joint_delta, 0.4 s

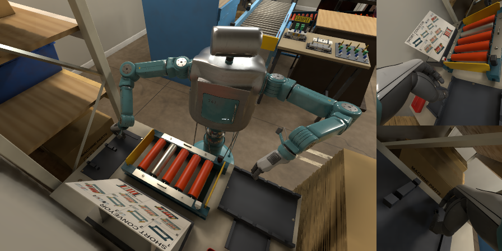R joints 73 79 -102 98 47 -80 135, 362 -575 5, 0 -1 -100, -16 -99 1, 13, tips 17 27 106, 17 67 108, 6 44 75. L joints 102 68 -87 114 93 -58 2, 479 241 247, 0 -1 -100, -71 70 -1, 20, tips 15 -29 125, 21 -64 125, 4 -64 125. Torso joints 306. Base. Camera 897 58 941, -62 -20 -76, -31 95 1

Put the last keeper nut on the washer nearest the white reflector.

R477487506482495515508499t500500500i500500500m500500500 L500498500499499500501500t500500500i500500500m500500500 B500500500
